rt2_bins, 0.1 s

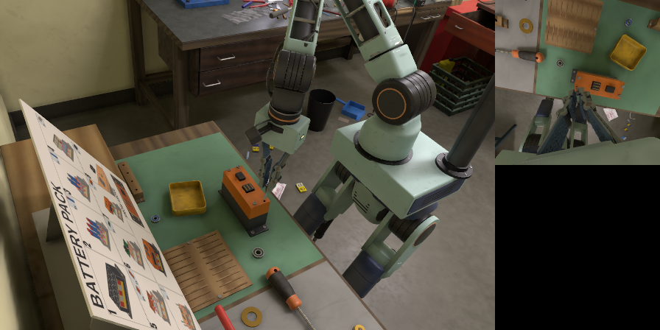R 354 -34 160, 2 -2 -100, 45 -89 2, 8. Base. Camera 790 469 795, -44 -60 -67, -85 51 11

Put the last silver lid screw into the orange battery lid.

0 128 128 126 128 128 128 255 128 128 128
